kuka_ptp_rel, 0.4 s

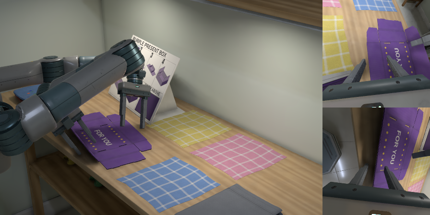R joints 110 11 -114 142 -108 86 59, 442 -75 830, 44 -15 -88, 84 -28 47, 60. L joints 86 -3 -84 36 -65 98 -62, 671 -86 836, -43 -33 -84, -89 30 34, 79. Torso joints 565. Base. Camera -564 -1524 1754, 64 65 -41, 71 -71 -3

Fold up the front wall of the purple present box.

R: PTP_REL {A1 -0.39, A2 -0.02, A3 1.10, A4 -0.76, A5 -1.58, A6 -1.06, A7 -0.69}
R: GRIP(57.8)
L: PTP_REL {A1 -0.20, A2 2.06, A3 0.46, A4 1.01, A5 1.08, A6 1.14, A7 1.86}
